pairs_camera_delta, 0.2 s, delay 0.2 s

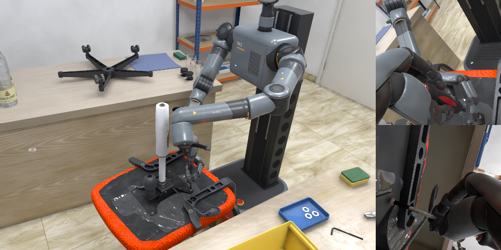R 8 231 1290, -33 85 -41, 93 22 -30, 0, tips 17 44 123, 24 53 125, 6 47 125, -13 47 120. L 15 128 1209, -2 79 61, -19 60 -78, 27, tips 19 -26 123, 25 -68 124, 6 -71 124, -13 -42 57. Camera 1584, 3 -84 -54

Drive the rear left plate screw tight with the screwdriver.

R: position x=+2 y=+0 z=+0 rotation rx=+0.0 ry=-0.1 rz=+0.0 thumb thumb_x=+1 thumb_y=+7 thumb_z=-3 index index_x=-1 index_y=-7 index_z=-2 middle middle_x=+0 middle_y=-2 middle_z=-1 ring ring_x=+0 ring_y=+0 ring_z=+0 | L: position x=+0 y=+0 z=-1 rotation rx=+0.6 ry=-42.1 rz=-32.2 grip=+18 thumb thumb_x=-2 thumb_y=+10 thumb_z=+0 index index_x=+1 index_y=-10 index_z=+0 middle middle_x=+0 middle_y=-6 middle_z=+0 ring ring_x=+0 ring_y=+1 ring_z=+8
